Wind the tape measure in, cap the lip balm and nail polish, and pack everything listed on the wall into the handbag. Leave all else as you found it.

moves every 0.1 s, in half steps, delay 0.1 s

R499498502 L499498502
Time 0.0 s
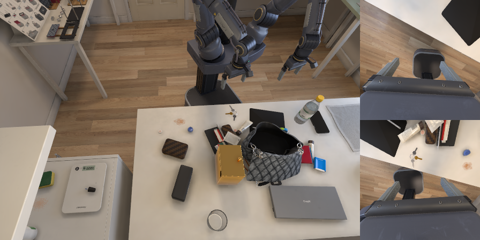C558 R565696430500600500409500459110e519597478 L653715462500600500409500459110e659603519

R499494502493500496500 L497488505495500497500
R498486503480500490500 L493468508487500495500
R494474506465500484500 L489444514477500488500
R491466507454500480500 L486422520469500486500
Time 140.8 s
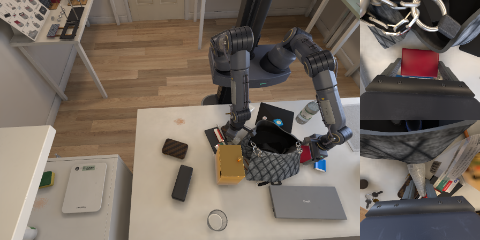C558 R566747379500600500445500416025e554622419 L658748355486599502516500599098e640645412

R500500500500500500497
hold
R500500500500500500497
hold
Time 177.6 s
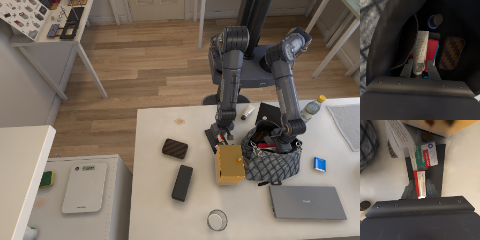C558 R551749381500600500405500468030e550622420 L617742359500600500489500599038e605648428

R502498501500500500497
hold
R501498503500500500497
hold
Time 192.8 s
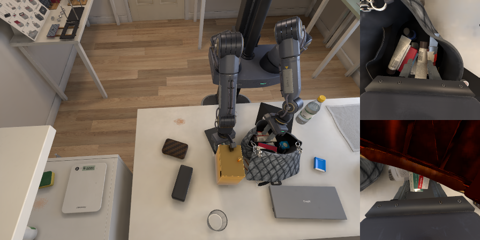C558 R553749365506599488408500460052e546626417 L610738374476595478490520597039e608626439

R499502502499500502497
hold
hold
hold
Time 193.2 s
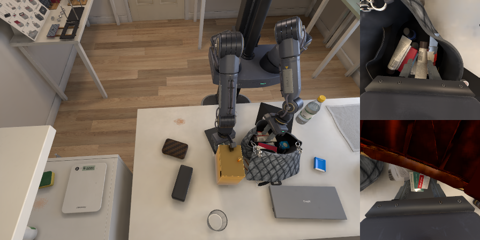C558 R553749365505599487408500460055e546626417 L610738374476595478490520597039e608626439

hold
R501502503500500500497
hold
R499502502499500502497
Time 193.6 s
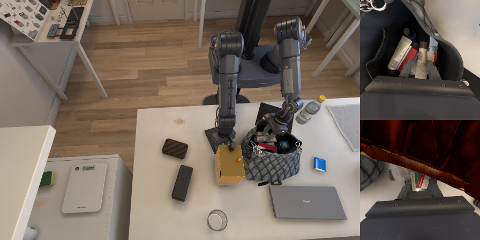C558 R553749365506599487408500460047e546626417 L610738374476595478490520597039e608626439

hold
R499502502499500502497
hold
R499502502500500500497
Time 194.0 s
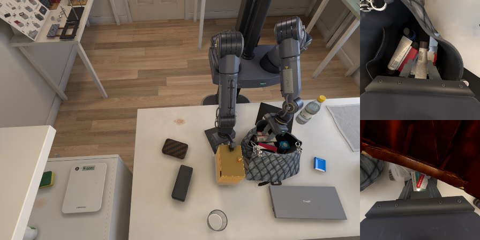C558 R553748365506599487408500460041e546626417 L610738374476595478490520597039e608626439

hold
R499502502499500502497
hold
R501502503502500501497
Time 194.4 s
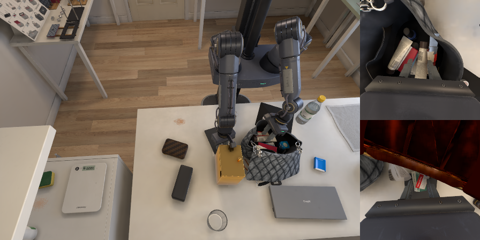C558 R553748365506599487408500460035e546626417 L610738374476595478490520597039e608626439

hold
R501502503500500500497
hold
R501502503499500502497
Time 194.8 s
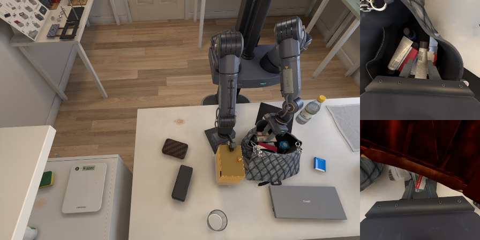C558 R553748365506599487408500460030e546626417 L610738374476595478490520597039e608626439

hold
R501502503500500500497
hold
R499502502500500500497
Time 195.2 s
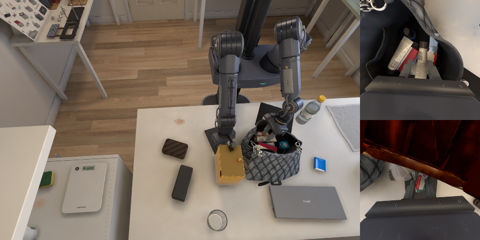C558 R553748365506599487408500460024e546626417 L610738374476595478490520597039e608626439

hold
R501502503502500501497
hold
R501502503500500500497
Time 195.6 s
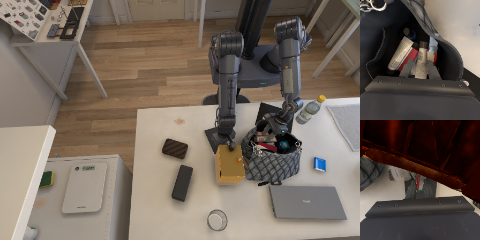C558 R553748365505599488408500460019e546626417 L610738374476595478490520597039e608626439

hold
R501502503500500500497
hold
R502502504500500500497
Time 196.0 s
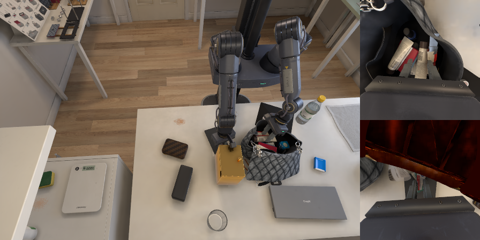C558 R553748365506599487408500460014e546626417 L610738374476595478490520597039e608626439

hold
R501502503502500501497
R501500503 L502494501
R502484504500500500497 L502478501
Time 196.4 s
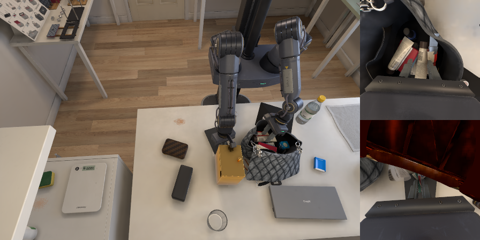C558 R553748365505599487408500460008e546626417 L610738374476595478490520597039e608626439

R502464504e507478516 L501456503
R501442503 L501434503
R502430501 L501422503
R502434501 L502432501
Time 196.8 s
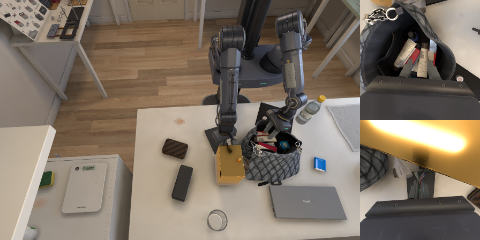C558 R553738365506599487408500460006e547619422 L610726374476594478490520597039e608620446

R502448501 L502454501
R502470501 L502478501
hold
hold
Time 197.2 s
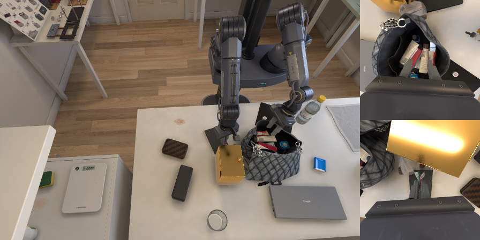C558 R553731365505599487408500460006e547615426 L610720374476595478490520597039e609618449

hold
hold
hold
hold
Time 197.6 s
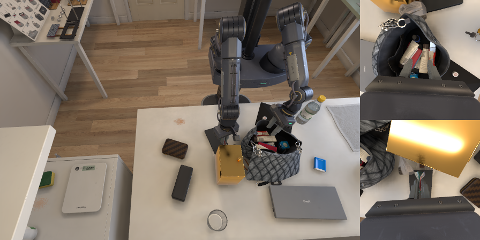C558 R553731365506599487408500460006e547615426 L610720374476595478490520597039e609618448

hold
hold
hold
hold
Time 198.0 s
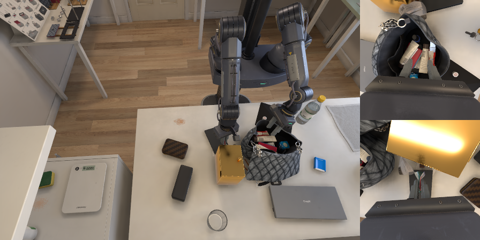C558 R553731365506599487408500460006e547615426 L610720374476595478490520597039e609618448

hold
hold
hold
hold
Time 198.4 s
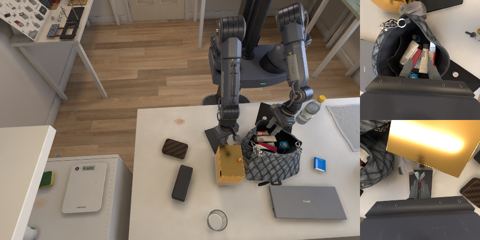C558 R553731365506599487408500460006e547615426 L610720374476595478490520597039e609618448

hold
hold
hold
hold
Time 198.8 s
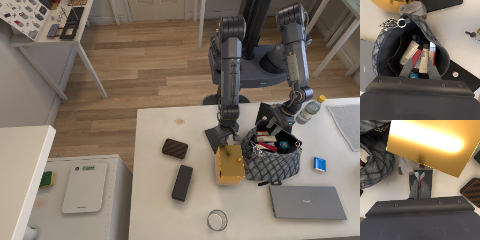C558 R553731365506599487408500460006e547615426 L610720374476595478490520597039e609618448

hold
hold
hold
hold
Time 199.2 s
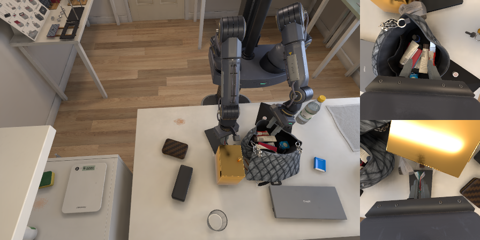C558 R553731365506599487408500460006e547615426 L610720374476595478490520597039e609618448

hold
hold
hold
hold
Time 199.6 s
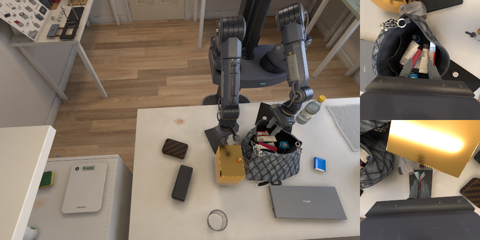C558 R553731365506599487408500460006e547615426 L610720374476595478490520597039e609618448

hold
hold
hold
hold
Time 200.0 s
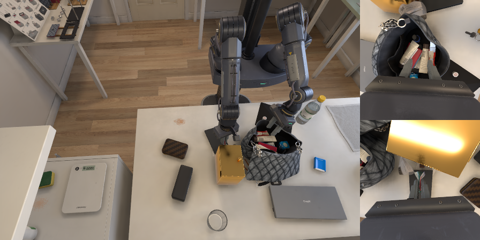C558 R553731365506599487408500460006e547615426 L610720374476595478490520597039e609618448

hold
hold
hold
hold
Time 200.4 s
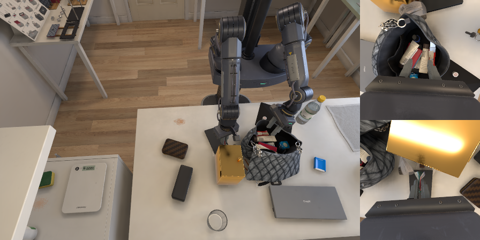C558 R553731365506599487408500460006e547615426 L610720374476595478490520597039e609618448

hold
hold
hold
hold
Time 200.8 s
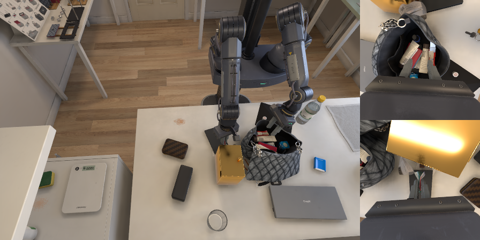C558 R553731365506599487408500460006e547615426 L610720374476595478490520597039e609618448

hold
hold
hold
hold
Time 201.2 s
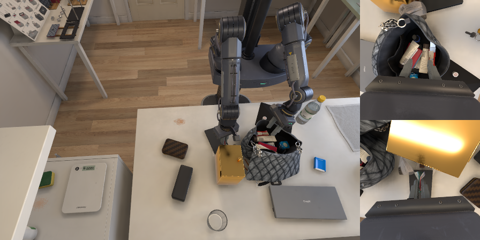C558 R553731365506599487408500460006e547615426 L610720374476595478490520597039e609618448

hold
hold
hold
hold
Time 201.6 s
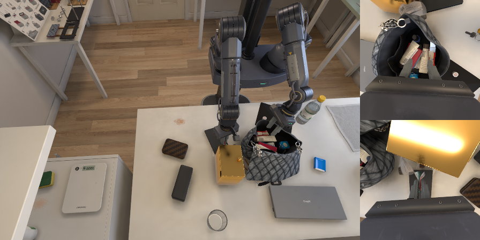C558 R553731365506599487408500460006e547615426 L610720374476595478490520597039e609618448

hold
hold
hold
hold
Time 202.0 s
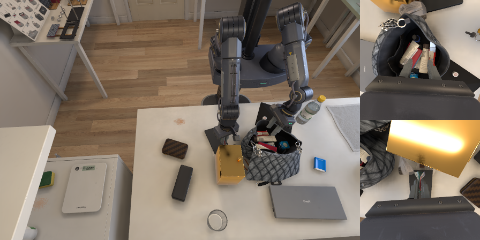C558 R553731365506599487408500460006e547615426 L610720374476595478490520597039e609618448

hold
hold
hold
hold
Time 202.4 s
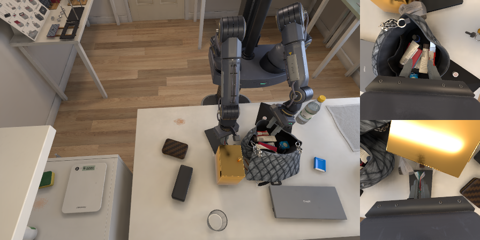C558 R553731365506599487408500460006e547615426 L610720374476595478490520597039e609618448

hold
hold
hold
hold
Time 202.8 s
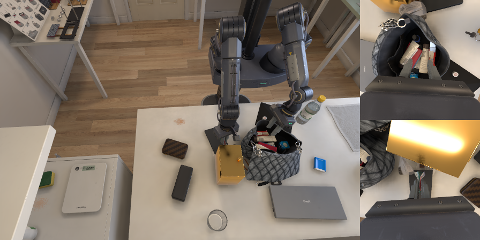C558 R553731365506599487408500460006e547615426 L610720374476595478490520597039e609618448

hold
hold
hold
hold
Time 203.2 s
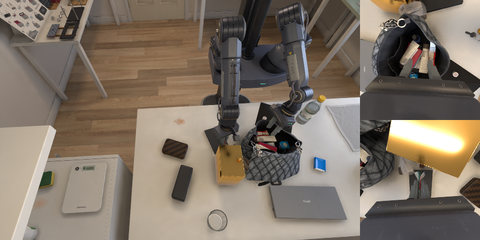C558 R553731365506599487408500460006e547615426 L610720374476595478490520597039e609618448

hold
hold
hold
hold
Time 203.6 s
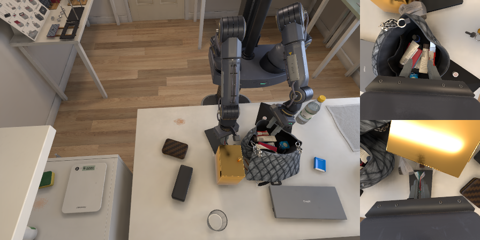C558 R553731365506599487408500460006e547615426 L610720374476595478490520597039e609618448

hold
hold
hold
hold
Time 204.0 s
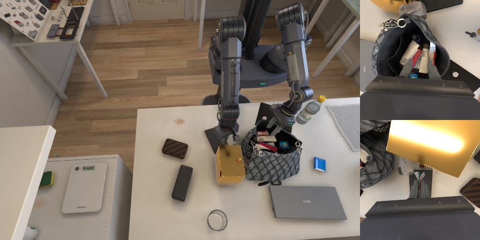C558 R553731365506599487408500460006e547615426 L610720374476595478490520597039e609618448

R501474503 L502478513500498500497
R501446503 L509462528504494500500
R502414504 L520472568511486502500e498474543
R508398502 L530500602517480503500e500474547
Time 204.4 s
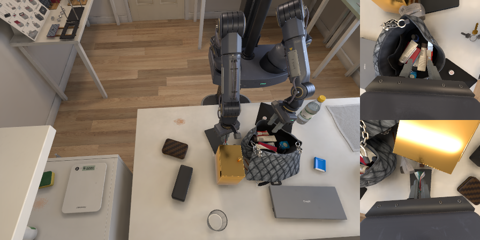C558 R553722365506599487408500460006e546611431 L612715381477595480485517597036e609614454

R528398503 L534524618519476504500e505476543
R556414503 L534540615519476504500e506484525
R589448504 L530564597516480505500e506498494
R608484506 L523582574511486504500
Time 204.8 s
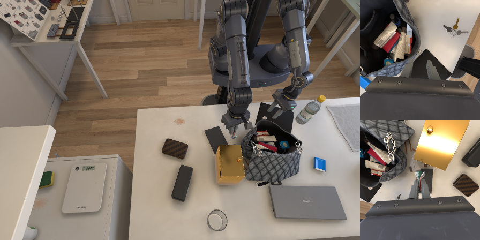C558 R563704365505599487408500460006e550605439 L618723403476596488469504595036e610610460

R619506508502502501500 L518578552508490502500
R620510509 L510556534506494501500
R619510511 L506528517
R618510510
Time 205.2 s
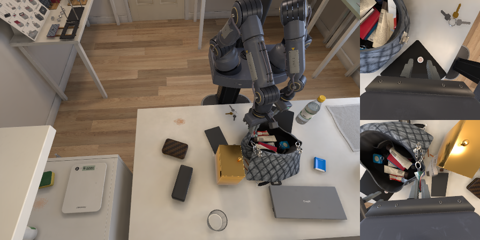C558 R588706366505599488408499461006e563606437 L621736411475597491464499593036e611614452

R614512508498502499500 L501500503
R604516506
R564526506
R528534503
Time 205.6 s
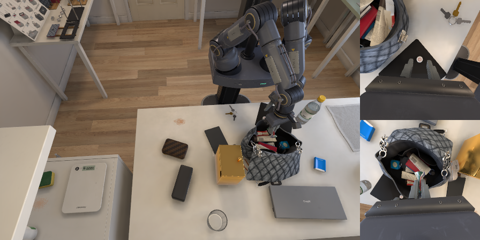C558 R608710367505599487408499462006e575611435 L621736411475597491464499593036e611614452

R506526501
hold
hold
hold
